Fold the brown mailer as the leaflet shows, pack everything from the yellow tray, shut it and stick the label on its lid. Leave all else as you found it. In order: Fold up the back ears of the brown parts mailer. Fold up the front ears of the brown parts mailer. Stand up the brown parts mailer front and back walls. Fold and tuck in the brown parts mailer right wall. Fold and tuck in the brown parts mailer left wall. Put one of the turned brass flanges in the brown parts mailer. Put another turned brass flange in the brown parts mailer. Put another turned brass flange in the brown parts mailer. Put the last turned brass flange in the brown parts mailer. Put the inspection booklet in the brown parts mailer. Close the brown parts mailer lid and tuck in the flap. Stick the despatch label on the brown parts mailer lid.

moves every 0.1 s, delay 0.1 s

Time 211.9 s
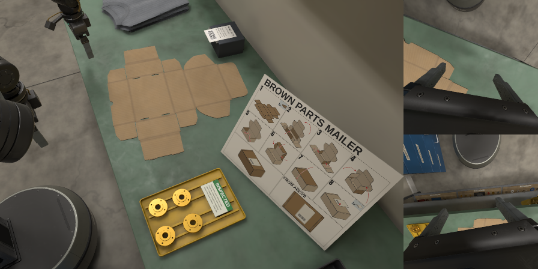C556 R394678370500600500447500585110e425600317 L398700478500600500447500585110e338623488

hold
R500498500 L500498500
R500493500e500493500 L500493500e500493500
R500487500e500486500 L500487500e500486500
R499481500e500481500 L499481499e500481500
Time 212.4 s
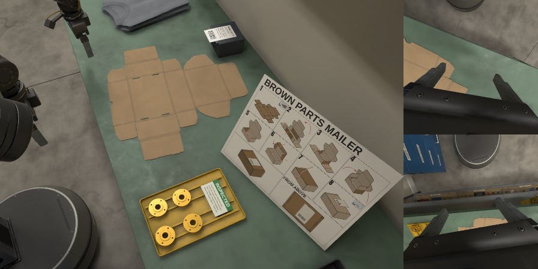C556 R394676371500600500447500585110e425599316 L398697478500600500447500585110e338622488

R499476499e499478499 L499476499e500478499
R500474500e499476499 L500473500e500476499
R500475500e499476499 L500475500e500476499
R500478500e500479500 L500478500e500479500
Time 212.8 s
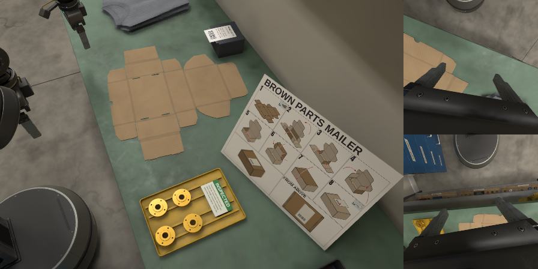C556 R394666371500600500447500585110e424589316 L398687478500600500447500585110e338613488

R500479500e500479500 L500479500e500479500
R500479500e500479500 L500479500e500479500
R500479500e500479500 L500479500e500479500
R500479500e500479500 L500479500e500479500
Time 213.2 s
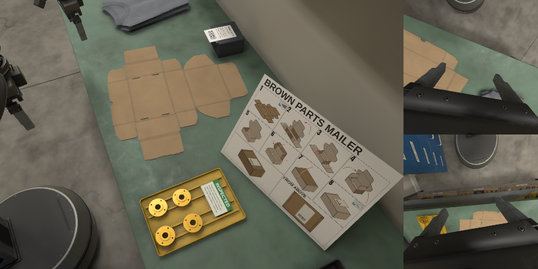C556 R394657370500600500447500585110e424580316 L398678478500600500447500585110e338604488

R500479500e500479500 L500479500e500479500
R500479500e501480500 L500480500e500480500
R500480500e501480500 L500480500e500480500
R499481500e500480501 L500481500e500480500
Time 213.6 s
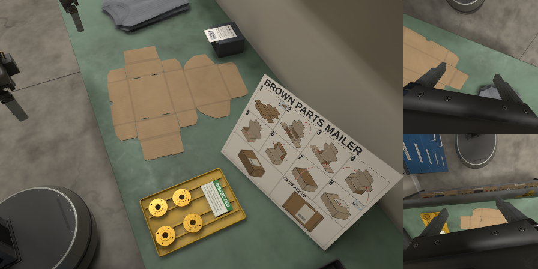C556 R394648370500600500447500585110e424571316 L398669478500600500447500585110e338595488

R499480500e500479500 L500480500e500480500
R500481500e501480500 L499480500e500480501
R500485500e502482502 L499484500e500482502
R500491500e502489502 L500491500e500489501
